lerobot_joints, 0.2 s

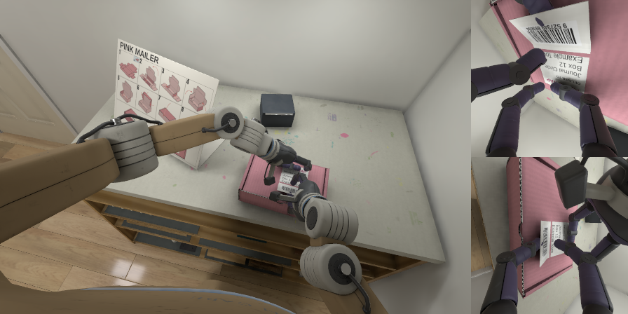R joints 5 -4 -44 101 39 -61 0, 426 -43 94, 65 22 -73, 75 -4 66, 18, tips 0 -19 147, 0 15 147. L joints 56 2 -70 50 -39 -10 15, 506 -56 87, 30 -64 -71, 21 77 -60, 9, tips 0 10 143, 0 -16 147. Torso joints 592. Base. Head 16 53. Camera 85 22 653, 58 16 -80, 27 -96 0
{"right_j1.pos": 4.5, "right_j2.pos": -4.4, "right_j3.pos": -44.2, "right_j4.pos": 101.1, "right_j5.pos": 38.8, "right_j6.pos": -61.4, "right_j7.pos": -0.1, "right_grip.pos": 14, "right_thumb_x.pos": 0.0, "right_thumb_y.pos": -19.2, "right_thumb_z.pos": 146.5, "right_index_x.pos": 0.0, "right_index_y.pos": 15.3, "right_index_z.pos": 146.8, "left_j1.pos": 55.7, "left_j2.pos": 2.3, "left_j3.pos": -69.6, "left_j4.pos": 50.4, "left_j5.pos": -39.2, "left_j6.pos": -10.3, "left_j7.pos": 14.6, "left_grip.pos": 7, "left_thumb_x.pos": 0.0, "left_thumb_y.pos": 9.7, "left_thumb_z.pos": 143.2, "left_index_x.pos": 0.0, "left_index_y.pos": -15.7, "left_index_z.pos": 147.0, "t1.pos": 591.8, "forward.pos": 0.0, "left.pos": 0.0, "turn_left.pos": 0.0, "pan.pos": 16.0, "tilt.pos": 53.1}

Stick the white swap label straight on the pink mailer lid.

{"right_j1.pos": 4.3, "right_j2.pos": -3.5, "right_j3.pos": -47.0, "right_j4.pos": 103.2, "right_j5.pos": 43.0, "right_j6.pos": -62.3, "right_j7.pos": -1.7, "right_grip.pos": 16, "right_thumb_x.pos": 0.0, "right_thumb_y.pos": -21.6, "right_thumb_z.pos": 145.3, "right_index_x.pos": 0.0, "right_index_y.pos": 15.5, "right_index_z.pos": 146.8, "left_j1.pos": 55.1, "left_j2.pos": 1.5, "left_j3.pos": -70.1, "left_j4.pos": 48.2, "left_j5.pos": -38.4, "left_j6.pos": -9.4, "left_j7.pos": 13.7, "left_grip.pos": 33, "left_thumb_x.pos": 0.0, "left_thumb_y.pos": 43.7, "left_thumb_z.pos": 150.2, "left_index_x.pos": 0.0, "left_index_y.pos": -15.6, "left_index_z.pos": 147.0, "t1.pos": 591.3, "forward.pos": 0.0, "left.pos": 0.0, "turn_left.pos": 0.0, "pan.pos": 15.8, "tilt.pos": 53.1}
